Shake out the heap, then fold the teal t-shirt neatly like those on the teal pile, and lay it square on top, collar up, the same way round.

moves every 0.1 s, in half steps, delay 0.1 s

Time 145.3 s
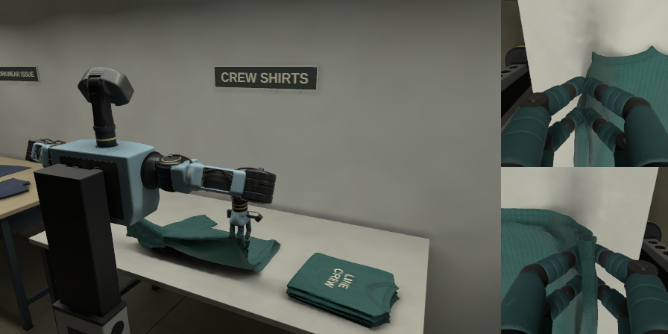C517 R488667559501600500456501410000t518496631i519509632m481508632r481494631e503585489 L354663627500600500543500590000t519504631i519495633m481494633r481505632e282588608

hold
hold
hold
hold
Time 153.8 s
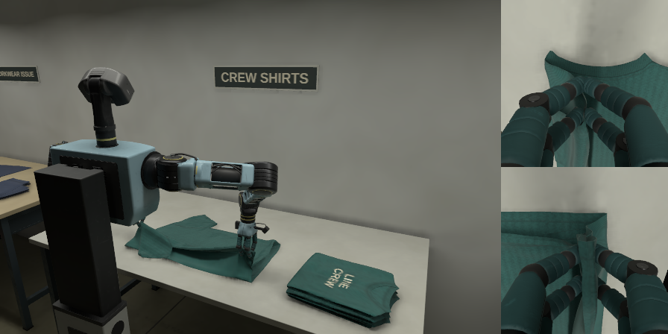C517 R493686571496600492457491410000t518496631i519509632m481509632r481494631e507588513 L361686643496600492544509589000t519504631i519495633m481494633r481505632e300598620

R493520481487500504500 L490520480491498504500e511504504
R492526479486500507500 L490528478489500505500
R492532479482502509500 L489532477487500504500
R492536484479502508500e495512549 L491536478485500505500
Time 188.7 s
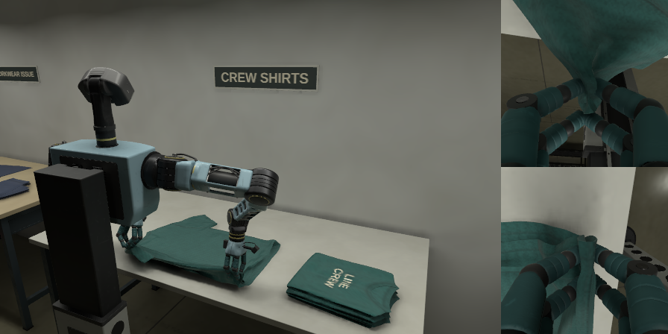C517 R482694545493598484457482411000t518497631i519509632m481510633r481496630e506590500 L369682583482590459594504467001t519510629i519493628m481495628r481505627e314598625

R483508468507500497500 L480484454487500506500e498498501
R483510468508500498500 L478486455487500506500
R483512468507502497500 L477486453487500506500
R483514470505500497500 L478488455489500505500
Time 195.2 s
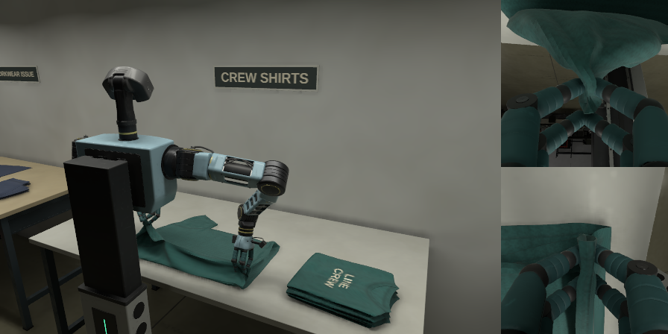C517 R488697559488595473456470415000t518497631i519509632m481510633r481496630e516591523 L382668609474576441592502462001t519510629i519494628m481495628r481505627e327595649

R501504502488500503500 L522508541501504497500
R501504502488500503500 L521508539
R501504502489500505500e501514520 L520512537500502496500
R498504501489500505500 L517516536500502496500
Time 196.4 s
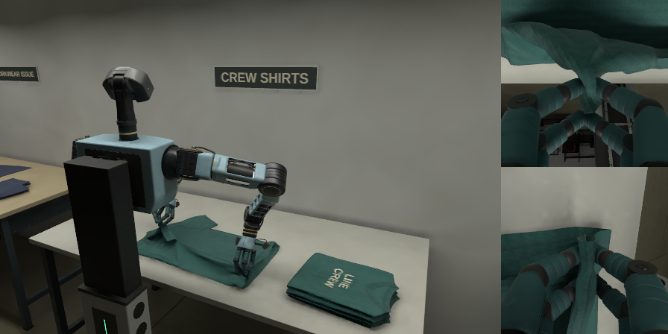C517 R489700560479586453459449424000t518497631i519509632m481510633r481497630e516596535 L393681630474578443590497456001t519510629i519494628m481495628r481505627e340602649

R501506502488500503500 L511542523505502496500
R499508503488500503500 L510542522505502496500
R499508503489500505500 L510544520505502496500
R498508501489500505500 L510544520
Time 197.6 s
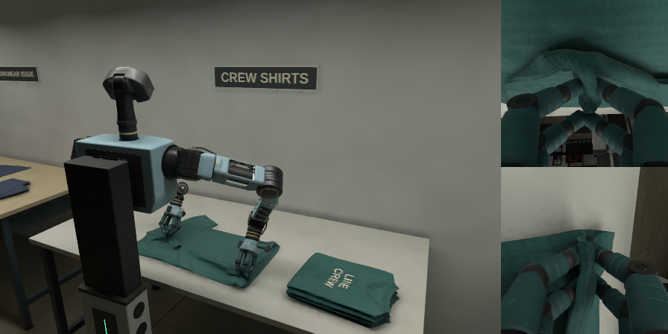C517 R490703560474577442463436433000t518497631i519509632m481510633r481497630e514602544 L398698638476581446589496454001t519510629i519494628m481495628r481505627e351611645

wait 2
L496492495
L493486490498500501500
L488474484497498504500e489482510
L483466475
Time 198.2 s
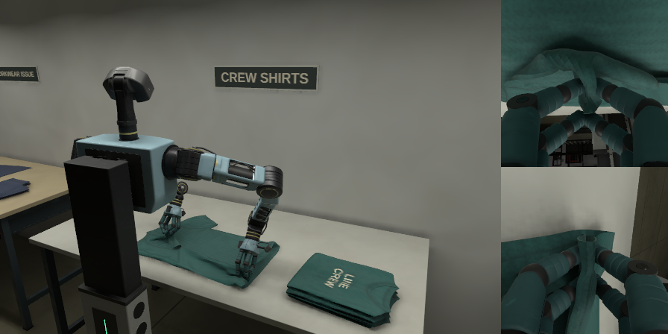C517 R490703560474577442463436433000t518497631i519509632m481510633r481497630e514602544 L398697637476581446589496454001t519510629i519494628m481495628r481505627e350610645

L480458468495498504500
L477454462495498504500
L476452460494496505500
L476452458494496505500
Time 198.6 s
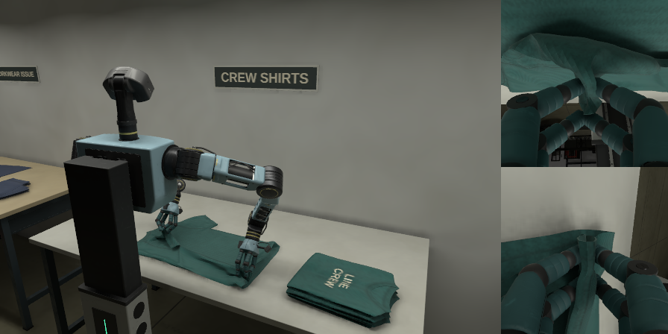C517 R490703560474577442463436433000t518497631i519509632m481510633r481497630e514602544 L395690633475579445589497455001t519510629i519494628m481495628r481505627e345606647

L475454457494496505500
L475456457494496505500
L474460455495496507500
L474462455495496507500
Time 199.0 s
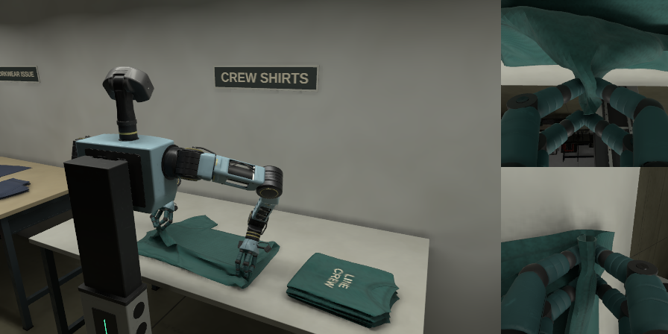C517 R490703560474577442463436433000t518497631i519509632m481510633r481497630e514602544 L391682625474577442591498458001t519510629i519494628m481495628r481505627e339602649

L472464451494498505500
L470466452494498505500
L469466450495498504500
L469466449495498504500
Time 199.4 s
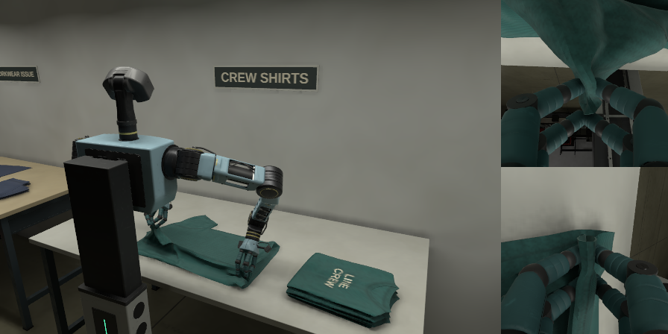C517 R490703560474577442463436433000t518497631i519509632m481510633r481497630e514602544 L387676617473575439591500459001t519510629i519494628m481495628r481505627e333600649

L469468446495498504500
L469470446495496504500
L469472446
L469476444497498504500e477488498
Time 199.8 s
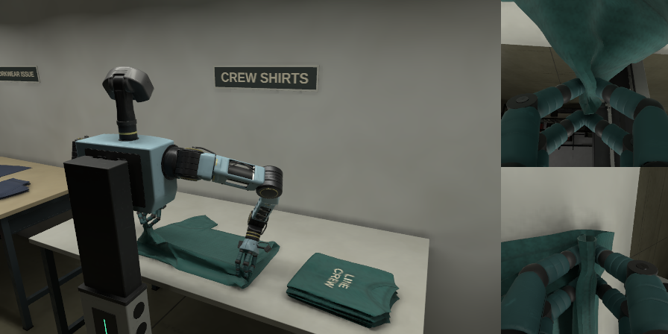C517 R490703560474577442463436433000t518497631i519509632m481510633r481497630e514602544 L382670608472573437592502461001t519510629i519494628m481495628r481505627e328598649

L469482444496498506500
R499498498 L469488444
L469494444497498504500
L468498442
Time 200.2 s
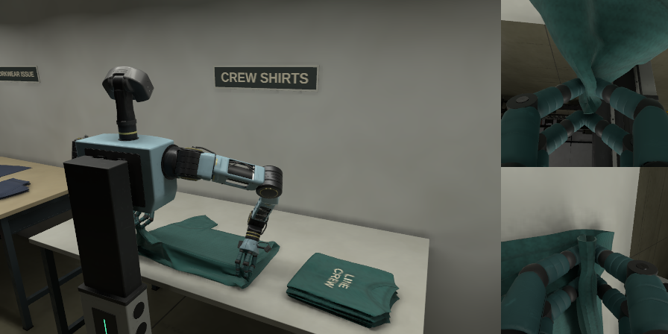C517 R490703560474577442463436433000t518497631i519509632m481510633r481497630e514602544 L377667598471571436593504462001t519510629i519494628m481495628r481505627e324597648

L468504442
L468508442
L470512448
L473514453
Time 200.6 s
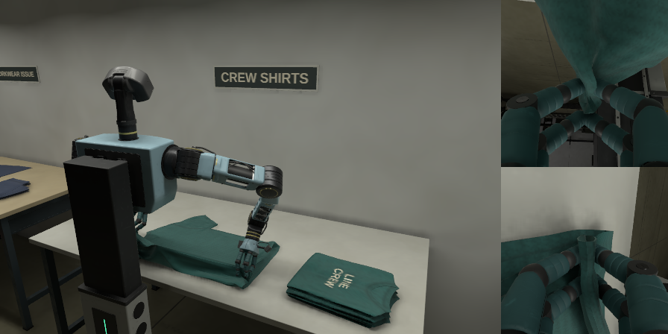C517 R490703560474577442463436433000t518497631i519509632m481510633r481497630e514602544 L371667588471571436593504463001t519510629i519494628m481495628r481505627e321598647

L480514463
L484510472
L490506485
hold
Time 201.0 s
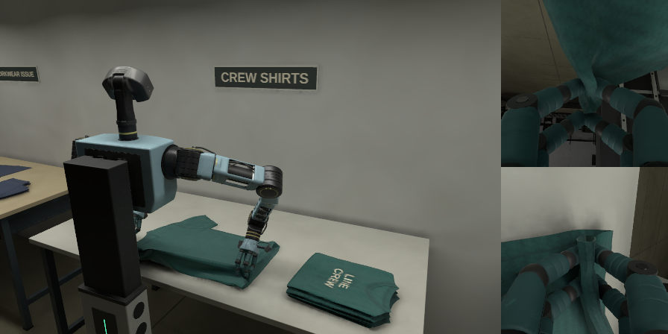C517 R490703560474577442463436433000t518497631i519509632m481510633r481497630e514602544 L368670581471571435593504462001t519510629i519494628m481495628r481505627e320601646

hold
hold
hold
hold
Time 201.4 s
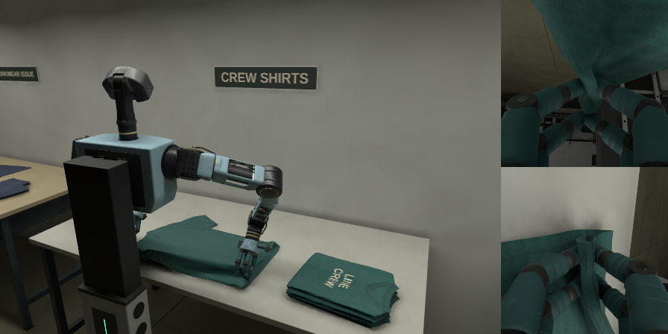C517 R490703560474577442463436433000t518497631i519509632m481510633r481497630e514602544 L367670581471571435593504463001t519510629i519494628m481495628r481505627e320601646

L498500496
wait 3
L498500501
L501498506498500501500
L504496513
L509496524496500502500
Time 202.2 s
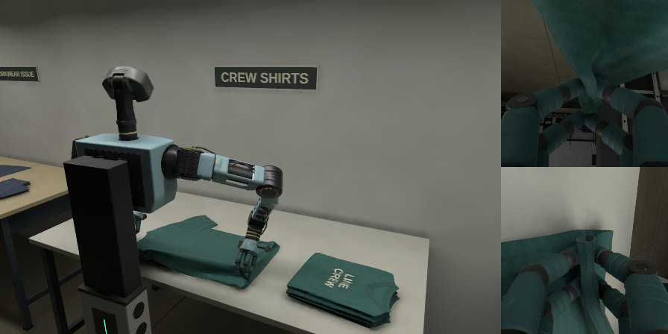C517 R490703560474577442463436433000t518497631i519509632m481510633r481497630e514602544 L368670581471570435593504463001t519510629i519494628m481495628r481505627e320601646

L516496532495500503500
L520496541492500502500
L523496547490500503500
L524496550490500503500e521494507
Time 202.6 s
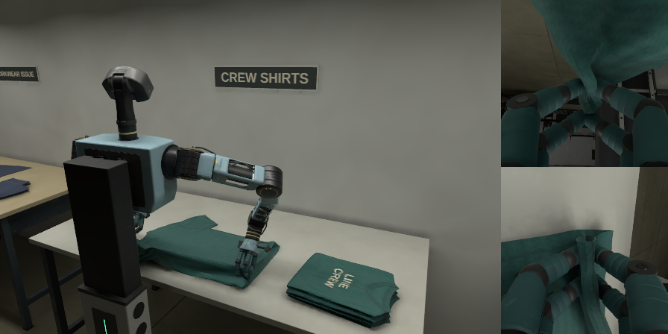C517 R490703560474577442463436433000t518497631i519509632m481510633r481497630e514602544 L370669586470568433593504462001t519510629i519494628m481495628r481505627e321600646

L523498551490502503500
L523500551492502502500
L524502550492502502500
L523504549495500503500
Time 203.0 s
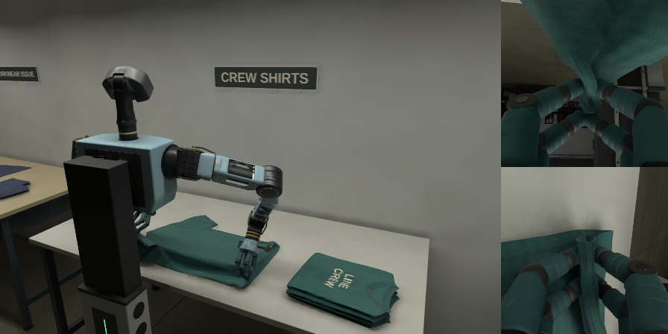C517 R490703560474577442463436433000t518497631i519509632m481510633r481497630e514602544 L374669595469563429592503462001t519510629i519494628m481495628r481505627e324600647

L522508550494500501500
L522516550496502500500
L522522550496502500500
L522526550497502499500
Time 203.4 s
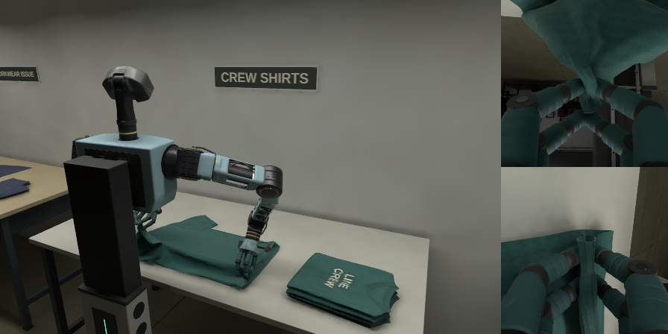C517 R490703560474577442463436433000t518497631i519509632m481510633r481497630e514602544 L379670604468560427592502461001t519510629i519494628m481495628r481505627e329601648

L521530548497502499500
L521532543497502499500
L519532540497502499500
L516534537496502497500
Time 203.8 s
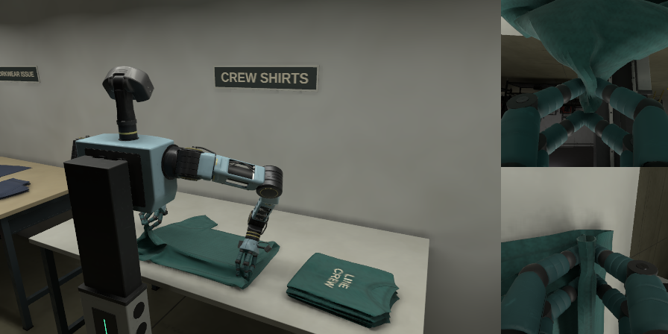C517 R490703560474577442463436433000t518497631i519509632m481510633r481497630e514602544 L383675613467558425592501460001t519510629i519494628m481495628r481505627e335604648

L515538535498502496500
L514542533500504496500
L515544531500504496500
L511542528500504496500
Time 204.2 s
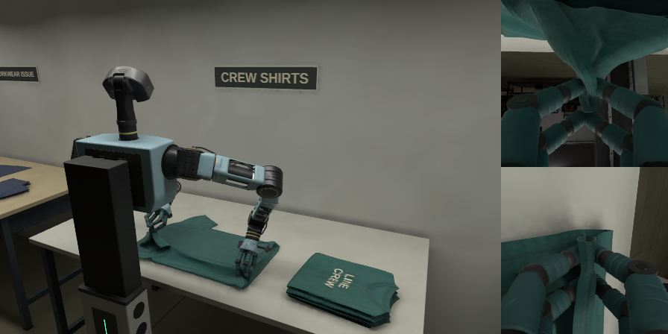C517 R490703560474577442463436433000t518497631i519509632m481510633r481497630e514602544 L386682620467556424591499459001t519510629i519494628m481495628r481505627e342608647

L509540522500502496500
L506534517
L505526511
L503514505501502497500
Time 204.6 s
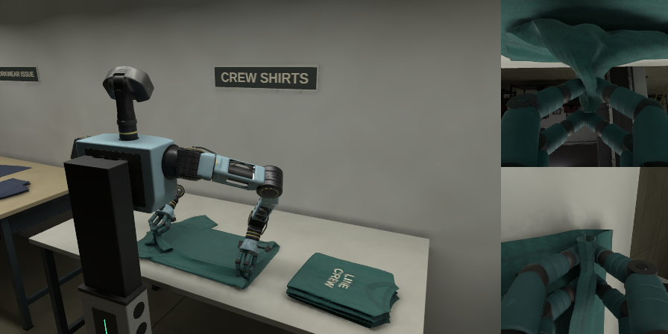C517 R490703560474577442463436433000t518497631i519509632m481510633r481497630e514602544 L388689624467556424590497457001t519510629i519494628m481495628r481505627e348613644

hold
hold
L497500499502500499500
hold
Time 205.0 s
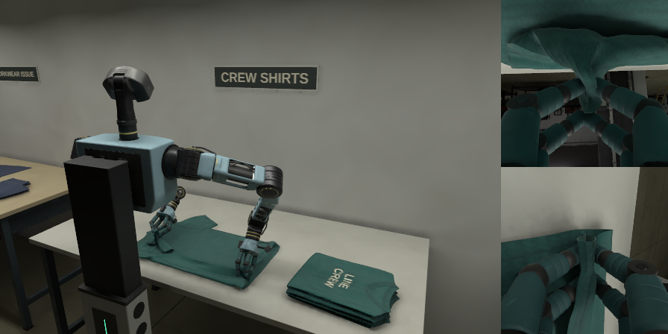C517 R490703560474577442463436433000t518497631i519509632m481510633r481497630e514602544 L388691625466557425590496457001t519510629i519494628m481495628r481505627e350614643

hold
hold
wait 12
L500502504
L503506510
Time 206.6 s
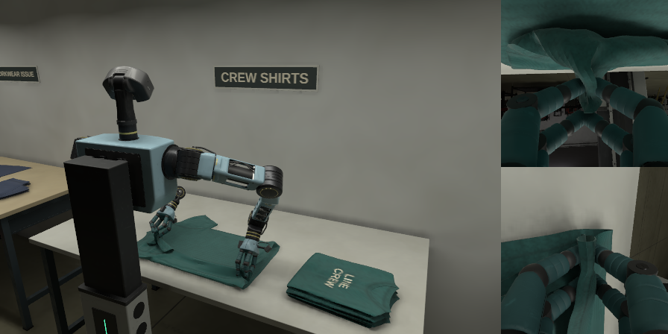C517 R490703560474577442463436433000t518497631i519509632m481510633r481497630e514602544 L388691625467557425590496457001t519510629i519494628m481495628r481505627e349614644

L506508513
L506510513
L506510513
L506508513
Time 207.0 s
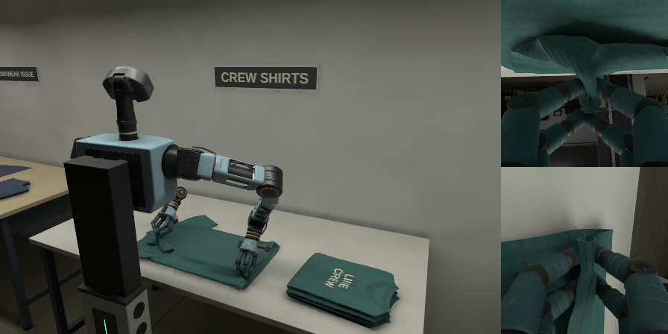C517 R490703560474577442463436433000t518497631i519509632m481510633r481497630e514602544 L390692628467557425590496457001t519510629i519494628m481495628r481505627e352615642

L504506509
hold
hold
hold
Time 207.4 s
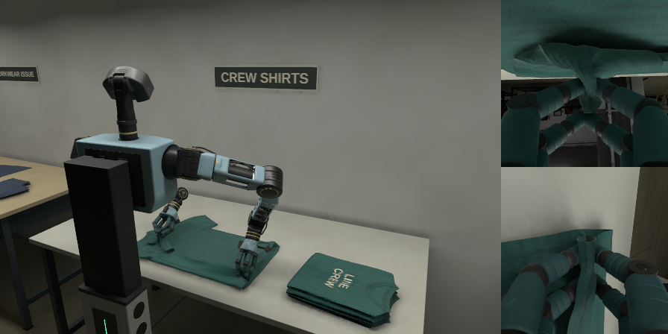C517 R490703560474577442463436433000t518497631i519509632m481510633r481497630e514602544 L391694629467557425590496457001t519510629i519494628m481495628r481505627e355616641

hold
L497498499
Rt500527482i500460469m500458468r500534473 Lt499479489
Rt500519488i500469479m500467478r500525483 Lt499485493i500522487m500520488r500480488
Rt500501497i500489493m500488492r500504496 Lt499496499i500505498m500503498r500496498
Rt500488500i500506499m500504498r500489501 Lt499504502i500492503m500491503r500509503
Rt500487500i500508499m500506498r500486501 Lt499505502i500490503m500490503r500510503
Rt500487501i500510500m500508499r500485502 Lt500506502i500490503m500491503r500509503
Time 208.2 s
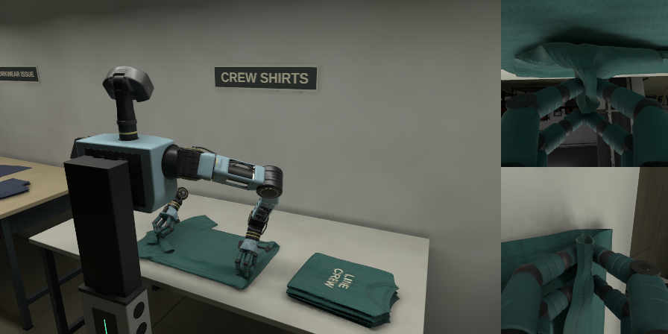C517 R490703560474577442463436433003t518490630i519510631m481511631r481492630e514602544 L391693629467557425590496457006t519512630i519491629m481492629r481508629e355616641

Rt500494500i500506500m500505500r500492501 Lt500503501i500494501
Rt500499500i500502500r500498500 Li500499501
Rr500501500 Li500501500
Rt500503499i500495499m500495499r500505499 Lt500499500i500501500
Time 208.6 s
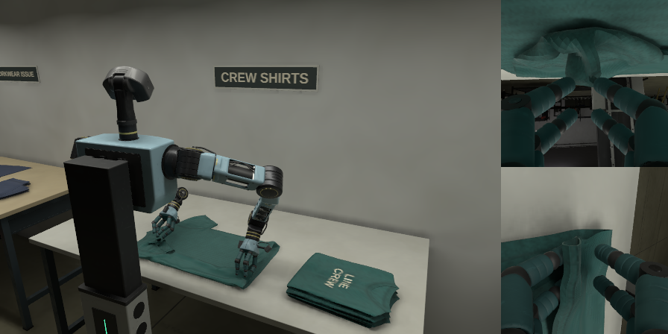C517 R490703560474577442463436433019t518482631i519517631m481517631r481482631e514602544 L391693629467557425590496457017t518516631i519484631m481485631r481515631e355616641

Rt500507497i500489496m500489496r500511496
Rt500510496i500485494m500484494r500515494
Rt500506498i500490496m500490496r500510496
Rt500501501i500497500m500497500r500502500
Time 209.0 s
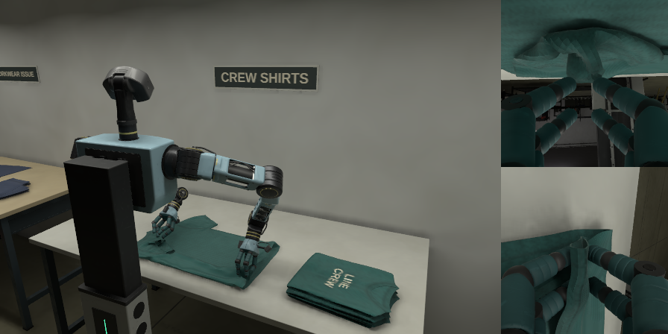C517 R490703560474577442463436433001t518490628i519507627m481508628r481491628e514602544 L391693629467557425590496457015t518515631i519484631m481485631r481515631e355616641

Rt500499502i500502502m500500501r500500501
Rt500499501i500503502m500501501r500499501
Rt500499501m500501501r500499501
Ri500502501m500501501
Ri500502501m500502501r500498501
hold
R498498501i500502501 L498500501
R501496506r500499501 L501502506504500498500
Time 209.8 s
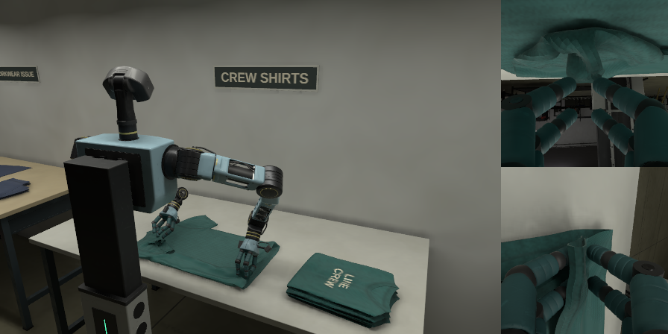C517 R490703560474577442463436433006t518488630i519510630m481510630r481489630e514602544 L391693629467557425590496457015t518515631i519484631m481485631r481515631e355616641

R505494515t500499501m500501501 L506506513505500497500
R509492522503500496500 L511510523509500496500
R512488530505500496500t500499500i500501500m500501500r500499500 L515512531511500495500
R517484534509500496500t500498500i500503501m500503500r500497500 L518512538514500493500
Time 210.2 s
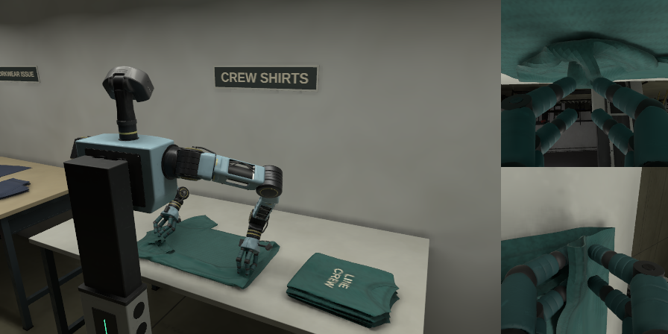C517 R491702563474577442462437432008t518487631i519511630m481511631r481488631e514602545 L392695632468560427590496457015t518515631i519484631m481485631r481515631e357616641

R519480540511500495500t500494500i500507501m500508500r500493500 L522508541518500491500
R519478540516500492500t500493500i500508500m500509500r500493500 L524504544522500490500
R517476541520500490500t500493500i500509500m500509500r500492500 L523498547525500488500t500501500m500499500r500501500
R518474538522500490500 L522496550527500487500
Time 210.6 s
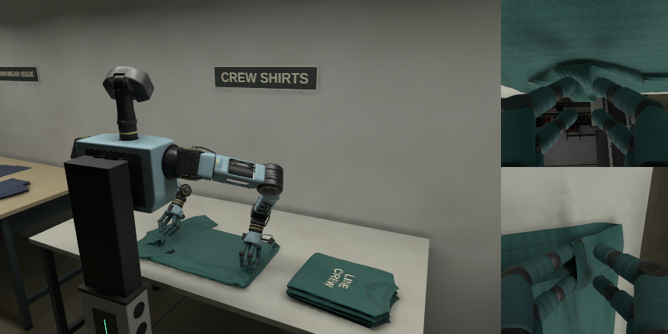C517 R495699570477582448460443428020t518481631i519517631m481518631r481482631e515600545 L397696640471569434590496456015t518515631i519484631m481485631r481515631e360615640

R516472537522502490500t500496500i500506500m500505500r500495500 L521494548529500486500i500499500
R516470537519508489500 L520492546531500485500
R515468535518512487500t500496500i500504500m500504500r500496500 L520490541531500485500t500504500i500496500m500496500r500504500
R514466533517516485500 L516486539531500485500
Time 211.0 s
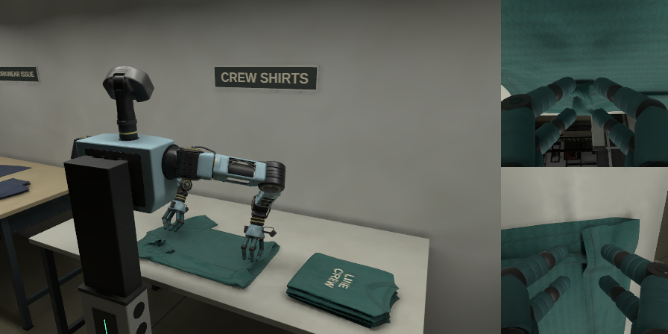C517 R498695577482590459455456423031t518476631i519524631m481523631r481476631e516596542 L401696649476581447590497456017t518516631i519484631m481484631r481516631e359611643

R514464533519516484500t500496500i500503500m500504500r500496500 L515478535531500485500t500507500i500493500m500493500r500507500e472458525
R511464532519518484500e505476482 L511470532532500484500
R510462531517518485500t500497500i500504500m500503500r500497500 L509460529532500484500t500507500i500492500m500493500r500507500
R509460529518518487500i500503500 L509452527531500485500i500495500
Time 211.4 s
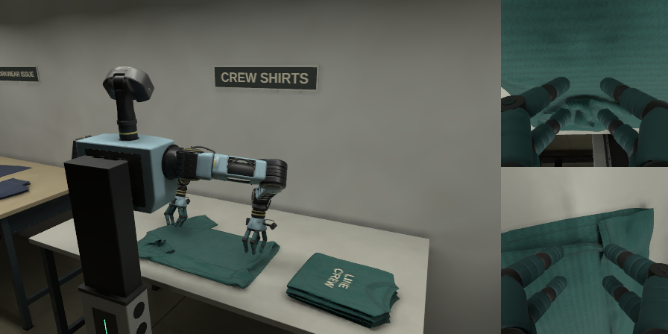C517 R501689584487595471444469423038t518472631i519527631m481527631r481473631e517593538 L404692656484592464589498455030t518523631i519477631m481477631r481523631e354604647

R509460529518516487500t500497500i500503500m500503500r500497500 L509448522529500486500t500506500i500494500m500493500r500507500
R508462525516514488500i500502500 L507446519527500487500
R506468522514512489500i500502500m500503500r500497500 L504452513522500490500t500504500i500496500m500496500r500504500
R502474514509510491500r500498500 L502462508516498492500
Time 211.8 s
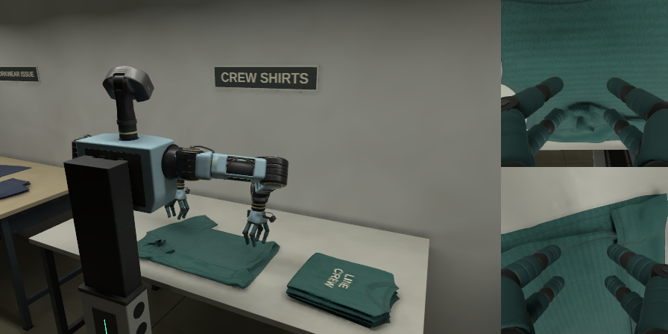C517 R503682589492598483434482427044t518469631i519530631m481530631r481470631e517590534 L406684660491598481589499454042t518530631i519471631m481471631r481529631e346595650

R500482509506508495500 L500474504511500495500
R500490504 L498486501m500499500r500501500
hold
hold
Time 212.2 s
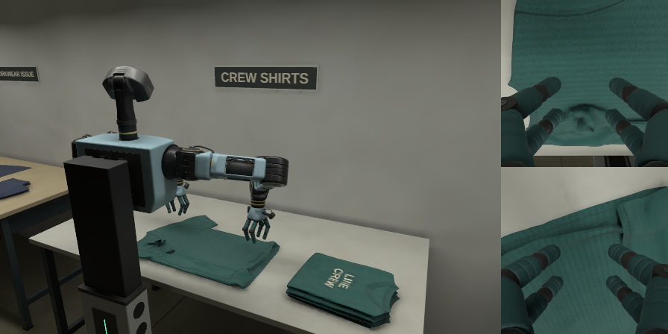C517 R503680591494599487431486429045t518469631i519531631m481531631r481469631e517589532 L406679661494599487589499454046t518531631i519470631m481469631r481530631e343591651

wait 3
R497498499
hold
R497498499
hold
hold
L490498489502500499500t500499500
L485498478504502498500i500502500m500501500r500499500
L475500461505504496500t500495499i500509498m500508498r500492498
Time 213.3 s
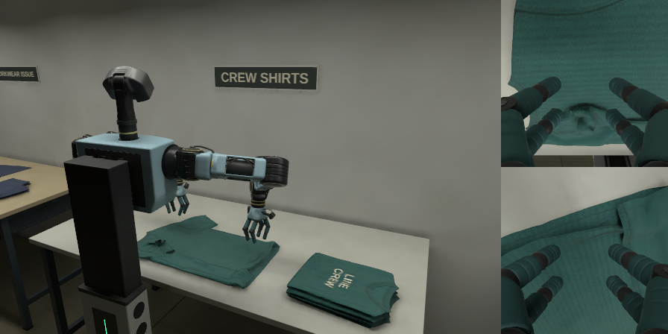C517 R503680591494599487431486429045t518469631i519531631m481531631r481469631e517589532 L406679660494599488589499454045t518531631i519470631m481469631r481531631e342591651

L465500446506506495500t500495500i500504500m500505500r500495500
L456502432508508494500t500491498i500513497m500513497r500488497
L452502423511510495500t500496501i500502501m500502501r500498501
L449504418511512495500t500493499i500511498m500511498r500490498
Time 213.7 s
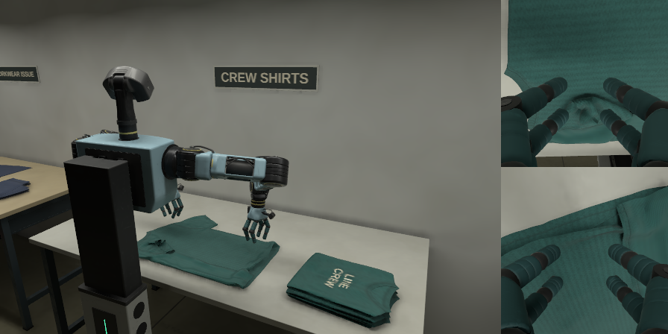C517 R503680591494599487431486429045t518469631i519531631m481531631r481469631e517589531 L400680651497600493587499451030t518524630i519478630m481478630r481523630e335589651

R497498499 L449504418509510496500t500500501i500498501m500499501r500501501
L449506418507508497500r500501501
L451510417505508497500e473500495
L449516412504504498500
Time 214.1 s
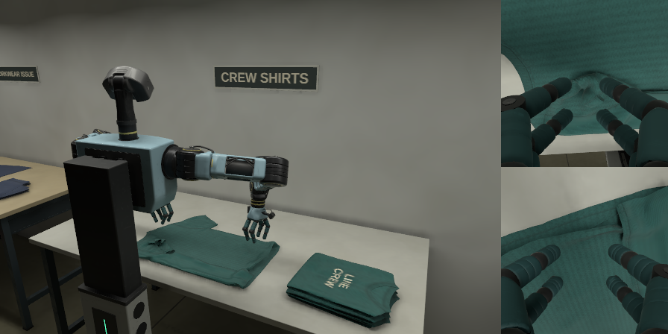C517 R503680591494599487431486429045t518469631i519531631m481531631r481469631e517589532 L392681637500600499584500446027t518522631i519479631m481479631r481521630e327588650

L448524410
L448532410e470544488
L452540419e475554485
L462548434
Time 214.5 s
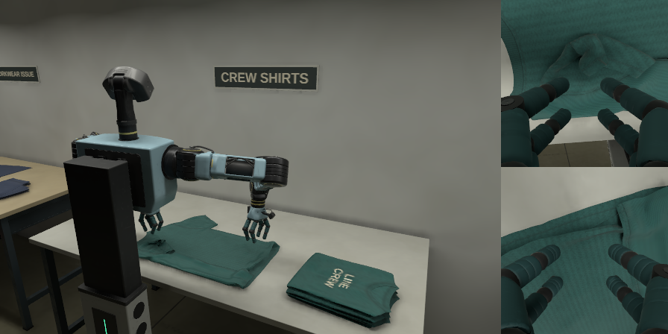C517 R503680591494599487431486429045t518469631i519531631m481531631r481469631e517589532 L383685622500600501583500445029t518523631i519478631m481478631r481522631e323591649

L470554452
L481562469
L489564481e497552484
L493558490
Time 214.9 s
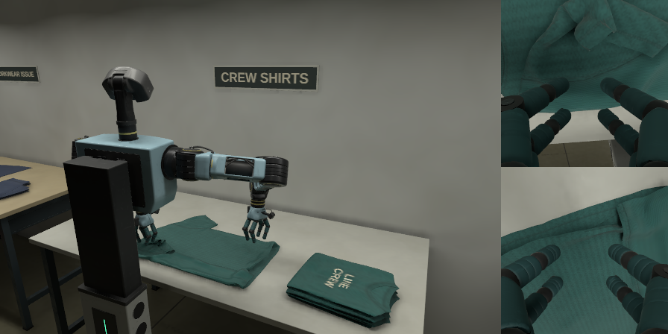C517 R503679591494599487431486429045t518469631i519531631m481531631r481469631e517589532 L379695614500600500583500445029t518523631i519478631m481478631r481522631e322600647

L495546494
L496528497
hold
hold
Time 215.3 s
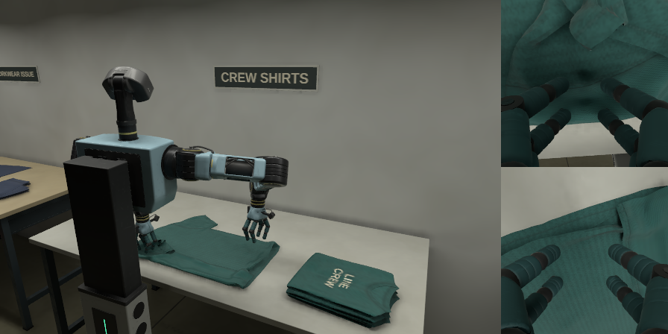C517 R503679591494599487431486429045t518469631i519531631m481531631r481469631e517589532 L378703613500600500583500445029t518523631i519478631m481478631r481522631e322607645

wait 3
L502500504
L504500509
L510500517
L514500524500502500500
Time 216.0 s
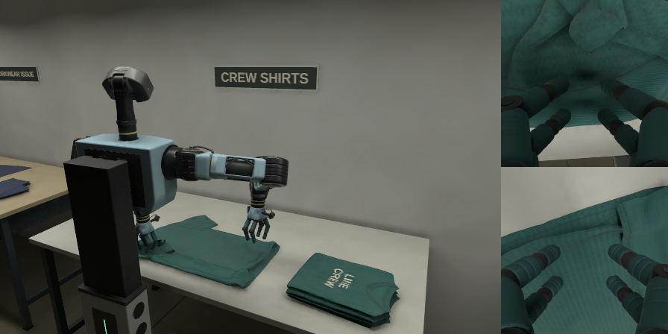C517 R503680591494599487431486429045t518469631i519531631m481531631r481469631e517589532 L379703614500600500583500445029t518523631i519478631m481478631r481522631e322607645

L519500531
L522500536
L524500540
L524500542
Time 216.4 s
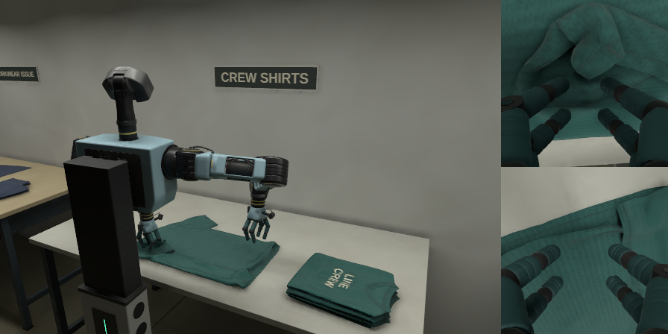C517 R503680591494599487431486429045t518469631i519531631m481531631r481469631e517589532 L382703619500600500583500444029t518523631i519478631m481478631r481522631e324606645

L524500540
L525500539
L525500539
L525500539
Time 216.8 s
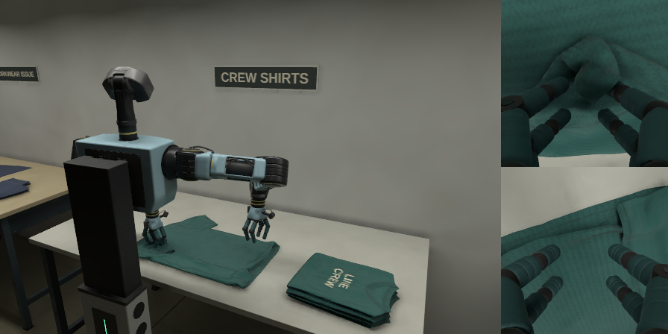C517 R503680591494599487431486429045t518469631i519531631m481531631r481469631e517589532 L387703626500600500583500444029t518523631i519478631m481478631r481522631e327605646

L525500539
L525500539
L525500539
L525500539
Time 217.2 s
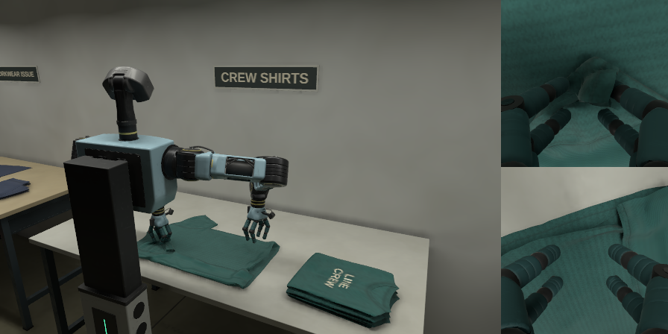C517 R503680591494599487431486429045t518469631i519531631m481531631r481469631e517589532 L391703633500600500583500444029t518523631i519478631m481478631r481522631e330604647

L527498538
L527498538e524494504
L526500536e524494504
L525500539
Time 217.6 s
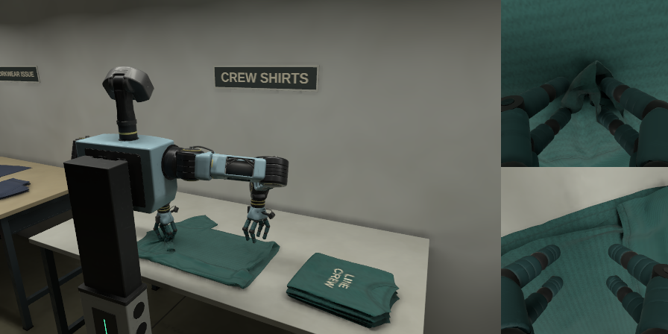C517 R503680591494599487431486429045t518469631i519531631m481531631r481469631e517589532 L396703640500600500583500444029t518523631i519478631m481478631r481522631e334604648

L525500539
L525498539
L525496539
L525496539
